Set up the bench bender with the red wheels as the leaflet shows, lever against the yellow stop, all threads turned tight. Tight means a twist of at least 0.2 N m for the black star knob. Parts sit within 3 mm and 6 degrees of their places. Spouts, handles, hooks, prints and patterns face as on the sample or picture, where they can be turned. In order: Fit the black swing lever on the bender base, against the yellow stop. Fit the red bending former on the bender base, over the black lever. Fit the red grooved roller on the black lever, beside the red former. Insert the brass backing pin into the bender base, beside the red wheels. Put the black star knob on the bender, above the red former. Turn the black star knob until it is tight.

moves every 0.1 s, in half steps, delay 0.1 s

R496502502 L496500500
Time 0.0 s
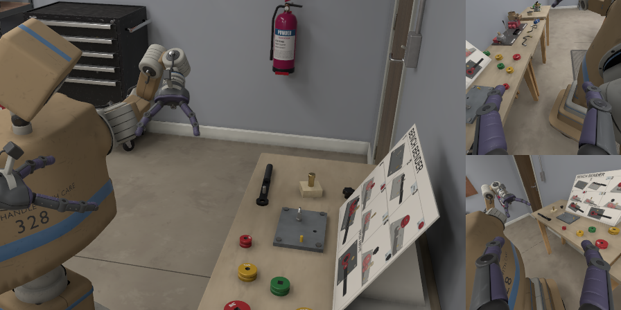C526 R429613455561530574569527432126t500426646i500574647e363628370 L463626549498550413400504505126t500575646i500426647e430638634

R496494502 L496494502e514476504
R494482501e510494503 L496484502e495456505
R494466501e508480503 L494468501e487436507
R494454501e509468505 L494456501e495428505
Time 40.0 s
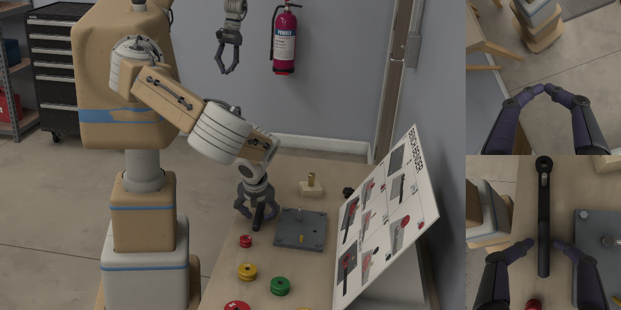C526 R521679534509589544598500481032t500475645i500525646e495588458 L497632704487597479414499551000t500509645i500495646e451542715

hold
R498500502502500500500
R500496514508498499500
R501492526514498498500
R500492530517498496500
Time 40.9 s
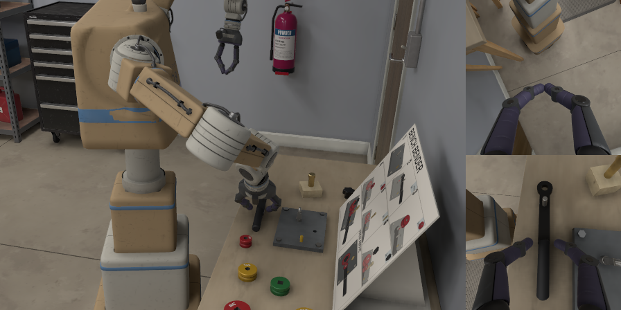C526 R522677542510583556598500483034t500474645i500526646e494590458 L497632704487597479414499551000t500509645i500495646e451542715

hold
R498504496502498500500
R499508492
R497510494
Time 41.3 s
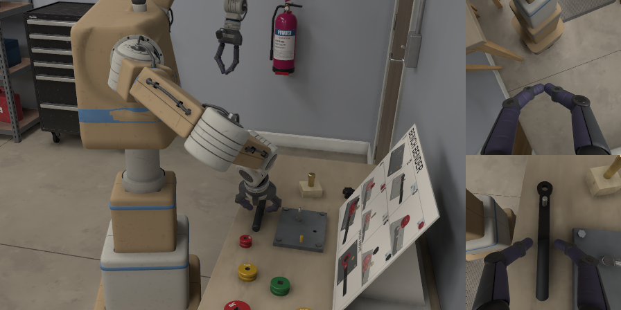C526 R522678541509582557599500483034t500474645i500526646e494591458 L497632704487597479414499551000t500509645i500495646e451542715

R496508498 Lt500497499
R496506498
hold
hold
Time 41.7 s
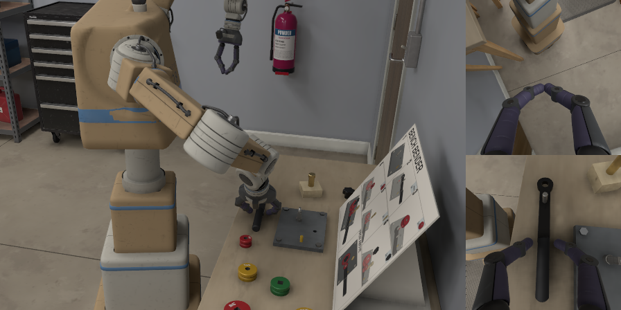C526 R522679541509582557599500484034t500474645i500526646e493592458 L497632704487597479414499551000t500508645i500495646e451542715

Rt500504500i500495500
hold
Lt500498499
Rt500503500i500496500
Rt500503500i500496500
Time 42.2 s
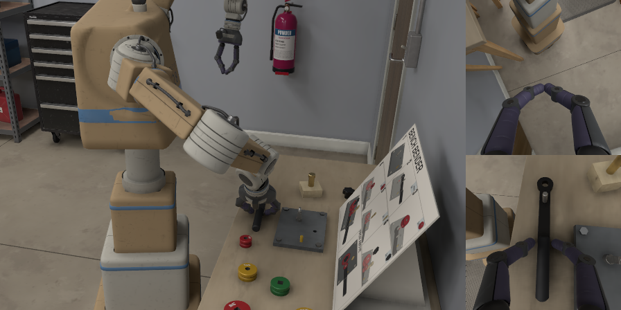C526 R522679541509582557599500484026t500478645i500521646e493592458 L497632704487597479414499551000t500508645i500495646e451542715

Rt500503500i500496500
Rt500503500i500496500
Rt500503501i500496500
Rt500503501i500495500
Rt500505498i500491497
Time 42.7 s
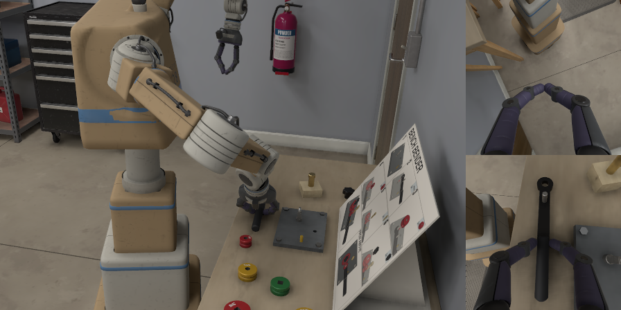C526 R522679541509582557599500484018t500482646i500517647e493592458 L497632704487597479414499551000t500509645i500495646e451542715

R498500500t500517492i500474487
Rt500527484i500460474
R498496500t500529483i500458471
R496480500t500530483i500458471
R498460496
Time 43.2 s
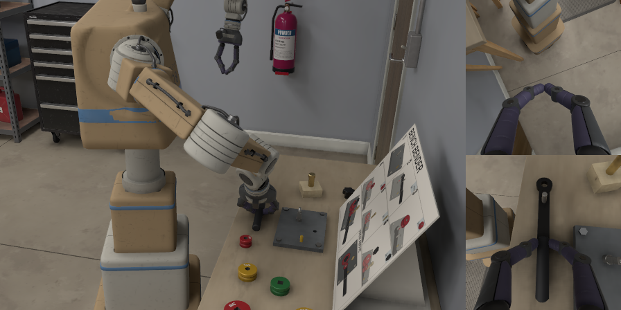C526 R522679541509582557599500484013t500485645i500515646e493591458 L497632704487597479414499551000t500509645i500495646e451542715

R506438483
R512428463500502500500
R521434440502504502500
R531446423502504500500
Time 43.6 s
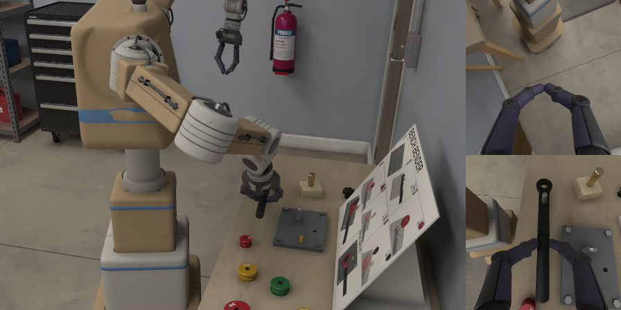C526 R525665535510582557598500482013t500485645i500515646e489585453 L497632704486597479414499551000t500509645i500495646e451542715

R536460414500504500500
R537468406500504500500e481478488
R537480408500504500500e495484495
R537488410500504500500
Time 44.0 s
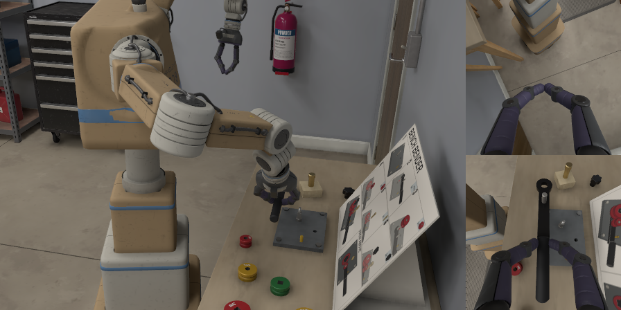C526 R533657516512581557598500479013t500485645i500515646e479579447 L497632704487597479414499551000t500509645i500495646e451542715

R531498421500504500500
R523510440500504500500
R512522469
R501528490
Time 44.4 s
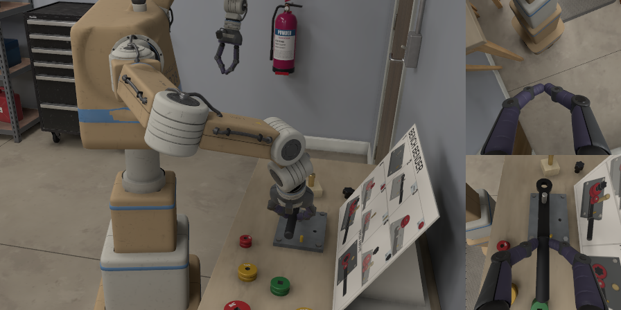C526 R540658500513581557597501476013t500485645i500515646e477578446 L497631704487597479414499551000t500509645i500495646e451542715

R498518500
hold
hold
hold
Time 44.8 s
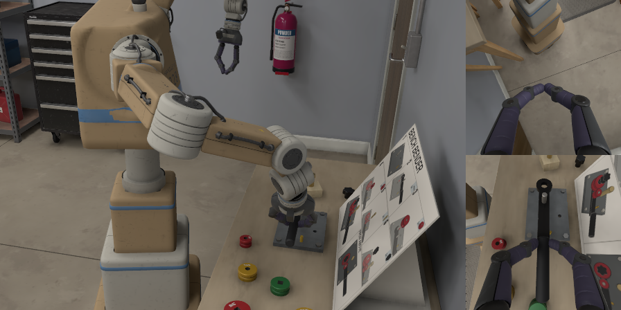C526 R540661500513581557597501476013t500485645i500515646e478580447 L497632704487597479414499551000t500509645i500495646e451542715

R496498500
hold
R496496502
R496496502
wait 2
R496504502496502498500
R496508502495504495500
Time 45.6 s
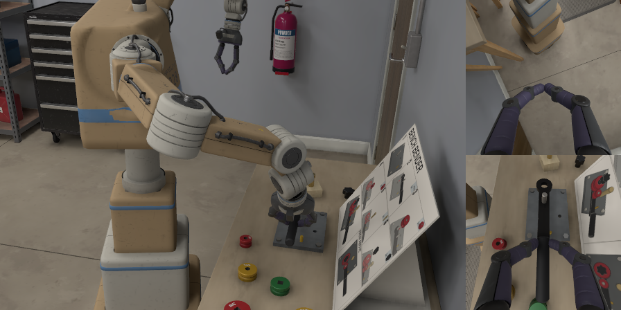C526 R540661500513581557597501476013t500485645i500515646e478580446 L497632704487597479414499551000t500509645i500495646e451542715

R496510502494504497500
R496512502494502497500
R496514502
R496514502
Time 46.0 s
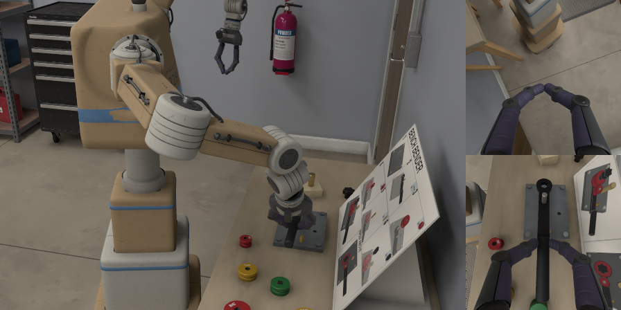C526 R540664500517583553597497474013t500485645i500515646e478580446 L497631704487597479414499551000t500509645i500495646e451542715

R496516500
R496522500
R496524500
R498524500
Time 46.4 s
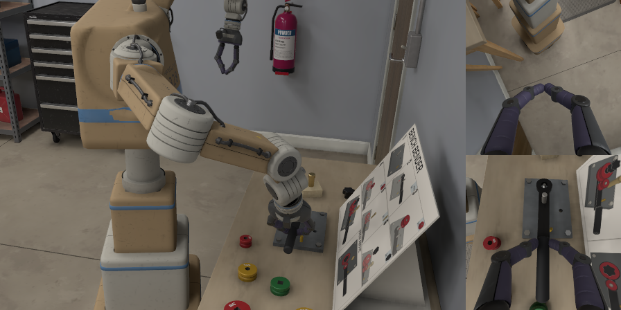C526 R540668500517583552597497474013t500485645i500515646e479582447 L497632704487597479414499551000t500509645i500495646e451542715

R496526500
R496524500
R498518500502498500500
R500512498502496500500
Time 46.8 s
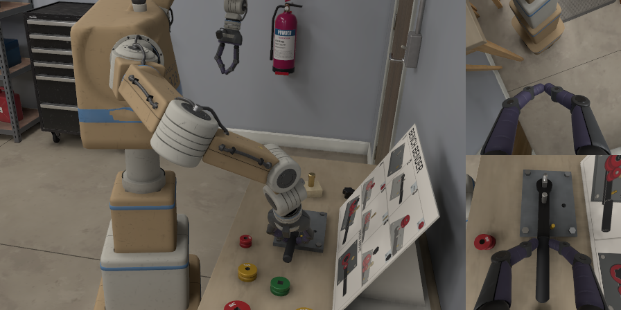C526 R540674500517583553597497474013t500485645i500515646e480584448 L497632704487597479414499551000t500509645i500495646e451542715

R502508498502496498500
R502506498502496498500
hold
R498500500
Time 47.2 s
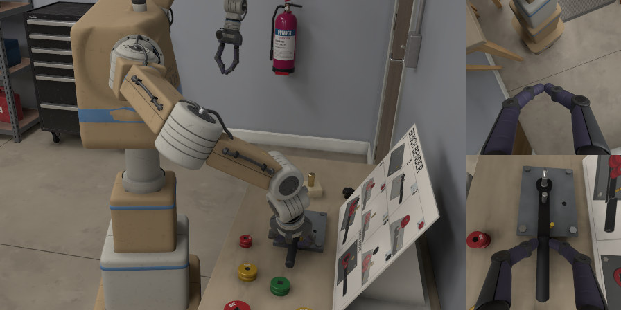C526 R541676500515582555597497477013t500485645i500515646e482585449 L497631704487597479414499551000t500509645i500495646e451542715

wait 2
Rt500515493i500476488
Rt500499500i500499500
Rt500498500i500502500
Rt500497500i500504500
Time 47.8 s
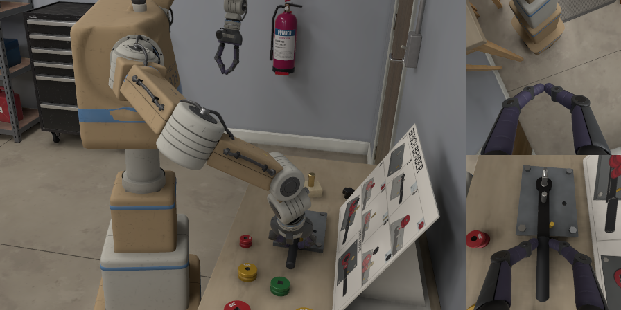C526 R541676500515582555597497478014t500484645i500515646e482585449 L497632704487597479414499551000t500509645i500495646e451542715

Rt500492500i500509500
Rt500491500i500509500
Rt500494501
Ri500503500
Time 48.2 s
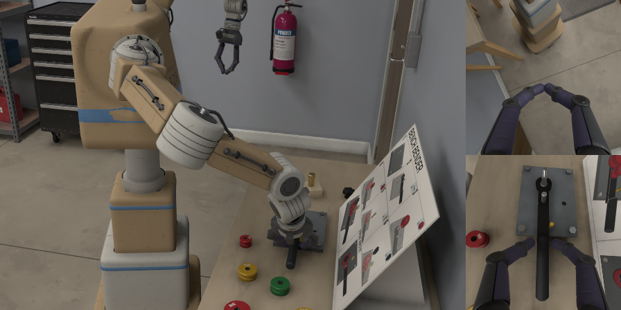C526 R541676500515582555597497477030t500476645i500523646e482585449 L497632704487597479414499551000t500509645i500495646e451542715

R496486502
R496464502e511482505
R493448493500504500500
R484446480500514502500
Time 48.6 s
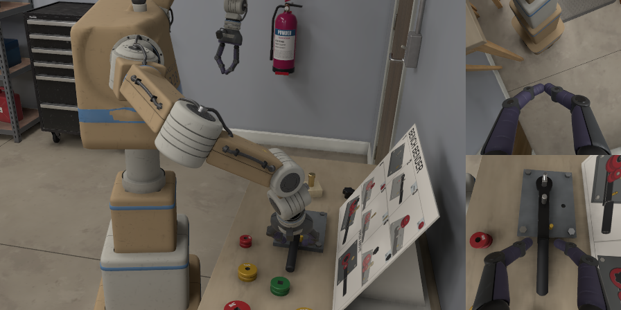C526 R541673500515582555597497477035t500474646i500526646e482583448 L497632704487597479414499551000t500509645i500495646e451542715

R470452462500524502500t500488500i500512500
R459464441500530502500t500486500i500515500
R450474426500532502500t500488500
R445482419500532502500
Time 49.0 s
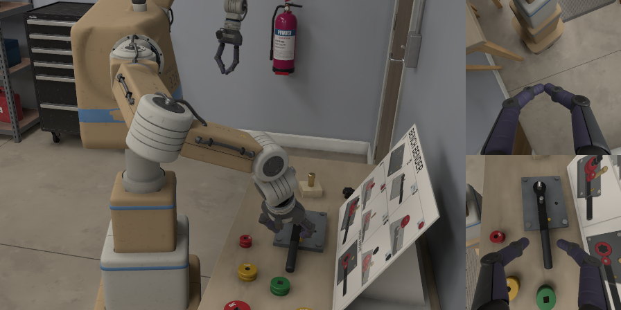C526 R536663492523583551592498462052t500465646i500534646e468580443 L497632704486597479414499551000t500509645i500495646e451542715

R443486419500532502500
R443490419500532502500
R445494419500530502500e440506499
R445498419500530502500
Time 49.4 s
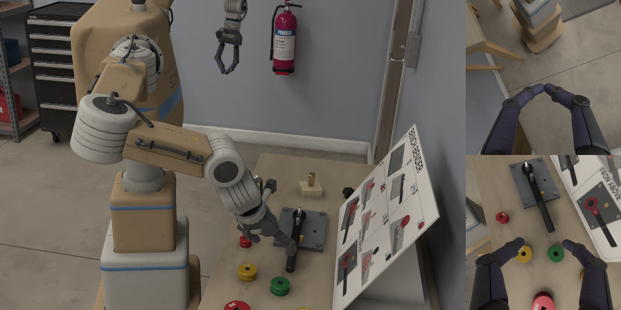C526 R524660474534583544580499440064t500460646i500540646e446579440 L497631704487597479414499551000t500509645i500495646e451542715

R445502419500532502500
R443508419500534504500
R450514428498534504500
R459522441498532502500
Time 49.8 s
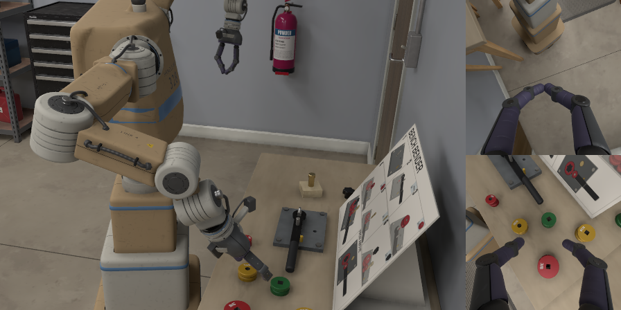C526 R513660456542584535563500423064t500460646i500540646e430579442 L497631704487597479414499551000t500509645i500495646e451542715

R472528463500524502500
R486530482500512502500
R495524495498504500500
hold
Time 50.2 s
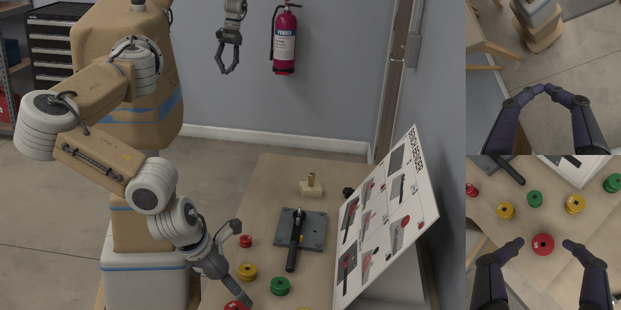C526 R507666446546585526549501413064t500460646i500540646e425580443 L497631704487597479414499551000t500509645i500495646e451542715

hold
hold
hold
R498500502
R500500504
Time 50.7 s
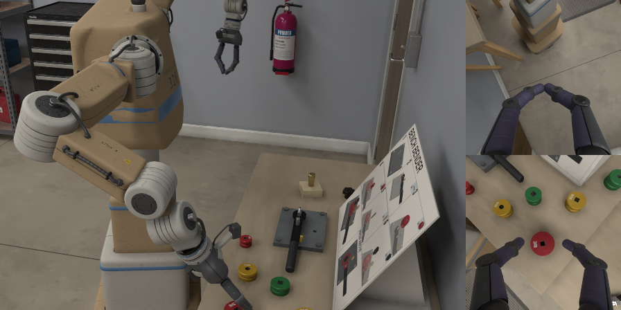C526 R507667446547585525548500412064t500460646i500540646e425580443 L497631704487597479414499551000t500509645i500495646e451542715

hold
hold
hold
R496516500
R496532500500502500500e527514495
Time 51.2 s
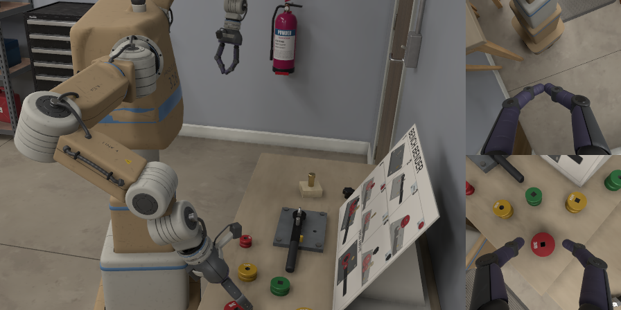C526 R507668446547585525548500412064t500460646i500540646e425580443 L497631704487597479414499551000t500509645i500495646e451542715

R496540500e529520493
R496540500
R496532500
R496520502
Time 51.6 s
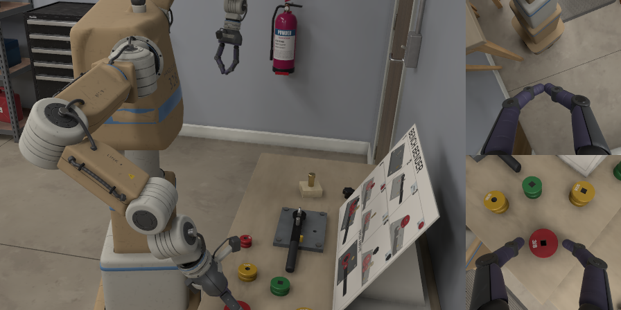C526 R507676446547585525548500412064t500460646i500540646e428583443 L497632704486597479414499551000t500509645i500495646e451542715

R496510502
hold
hold
Rt500505500i500495500
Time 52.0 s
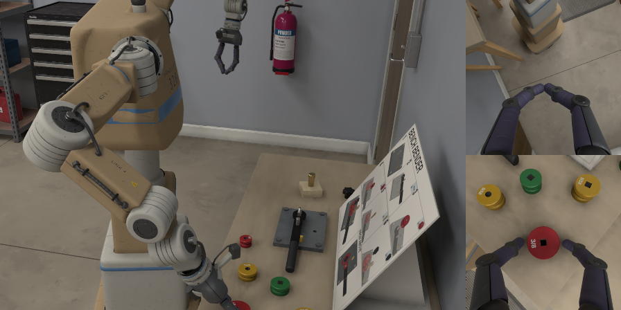C526 R507679446547585525547500412064t500460646i500540646e429584442 L497631704487597479414499551000t500509645i500495646e451542715

hold
Rt500505500i500495500
Rt500505500i500495500
Rt500505500i500495500
Rt500505500i500495500
Rt500506499i500491499
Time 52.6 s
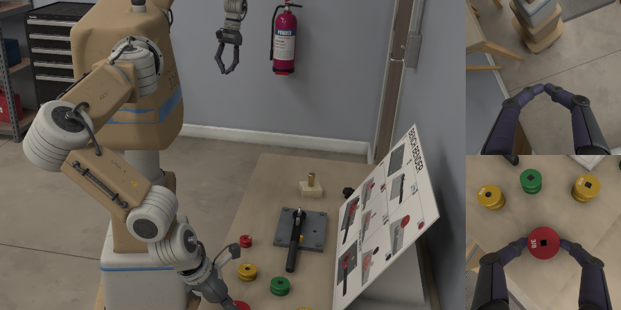C526 R506679446547585525547500412050t500467646i500534647e429584442 L497631704487597479414499551000t500509645i500495646e451542715

Rt500519495i500472492
Rt500531488i500456481
Rt500534486i500453477
R498496500t500535486i500452477
R498480502t500534486
R499460506500498500500
R507444523500490500500
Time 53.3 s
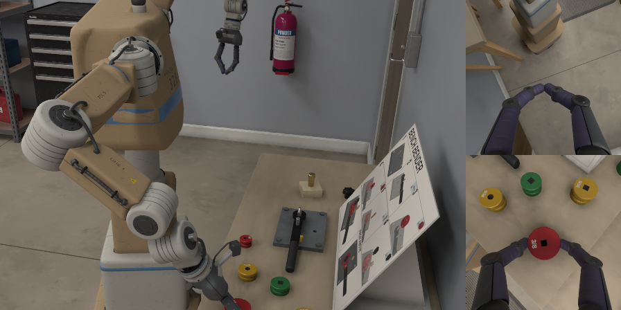C526 R507676446547585525548500412046t500469646i500532646e428583442 L497631704487597479414499551000t500509645i500495646e451542715

R519436545500484500500
R529440566502480500500
R537452581502478500500
R542460589500478500500
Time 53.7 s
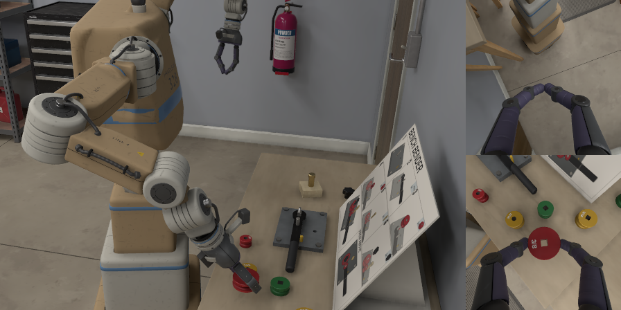C526 R512664457543585531558500418046t500470645i500532646e428580442 L497631704487597479414499551000t500509645i500495646e451542715

R541466593500478500500
R542474591502480500500
R543478594502480498500
R541482593500480498500
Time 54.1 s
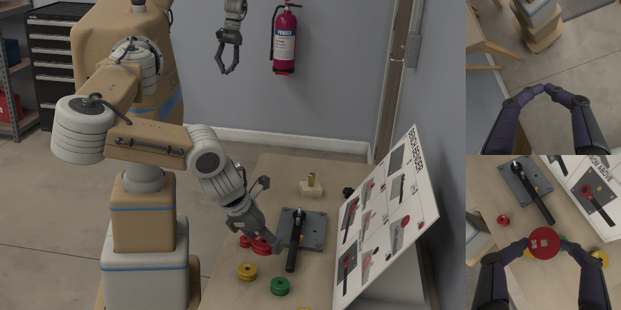C526 R522658477537585537570500429046t500470645i500532646e440580440 L497631704487597479414499551000t500509645i500495646e451542715

R543484594500480500500
R541488593500482500500
R541490595502482498500e618492522
R541494595502480498500e621488534
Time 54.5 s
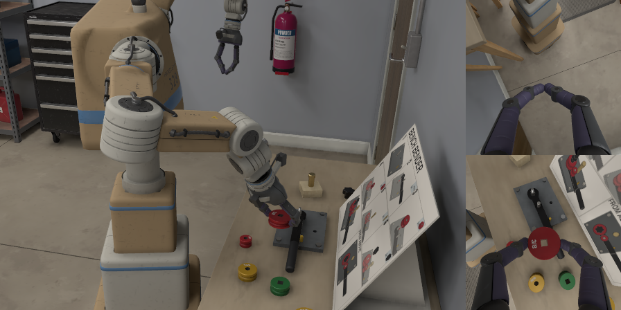C526 R532655499532585542580500440046t500470645i500532646e460579441 L497631704487597479414499551000t500509645i500495646e451542715

R543498594500480500500e619490546
R543504594500478500500e620496556
R542508589500478498500e609502563
R535518579500478498500e595508565
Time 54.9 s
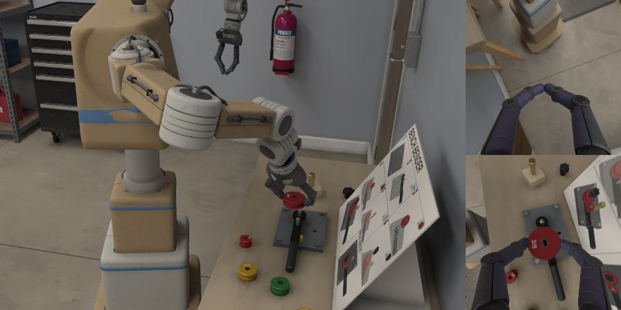C526 R542655519524585547589500454046t500470645i500532646e482577449 L497632704486597479414499551000t500509645i500495646e451542715

R525528563500480500500e579512564
R514534536500486500500e549514546
R503532510502494498500
R498520498
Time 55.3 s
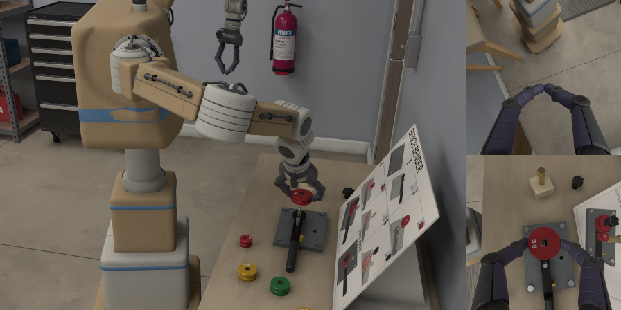C526 R548662531518585549594501465046t500470645i500532646e497579459 L497632704486597479414499551000t500509645i500495646e451542715

hold
hold
R496498500
hold
hold
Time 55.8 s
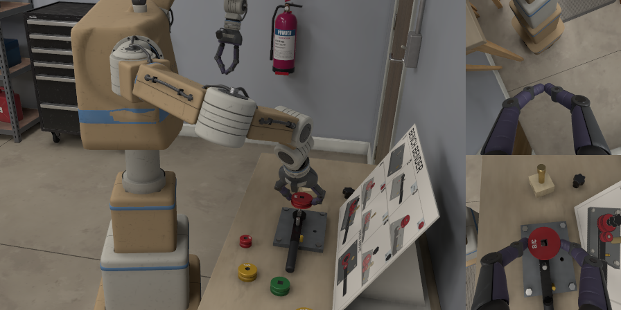C526 R548664531518585550594500465046t500470645i500532646e497580459 L497632704487597479414499551000t500509645i500495646e451542715

R494498497
hold
R496498498
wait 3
R494502499498502500500
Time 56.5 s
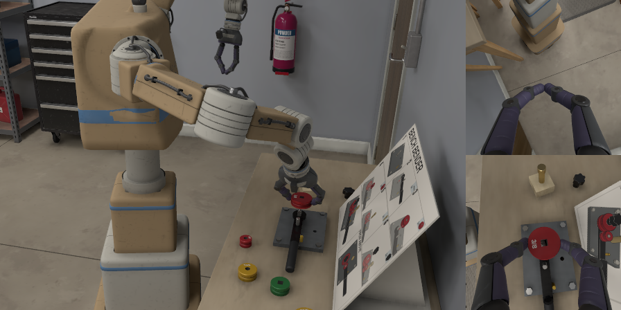C526 R548664531518585550594500465046t500470645i500532646e497580459 L497632704487597479414499551000t500509645i500495646e451542715

R492504501498504500500
R492506501
R496508500
R496508498
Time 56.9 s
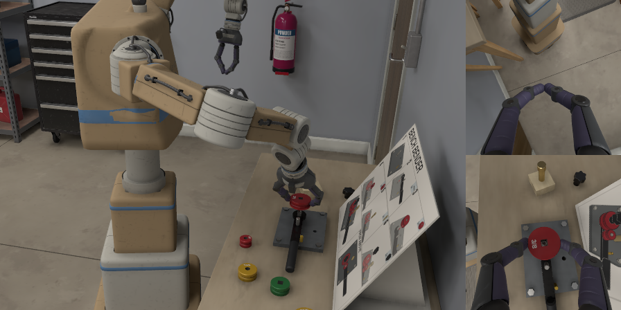C526 R547665531519585549593500464046t500470645i500532646e497581459 L497632704487597479414499551000t500509645i500495646e451542715

R496508500
R496510500
R496510500
R496508498
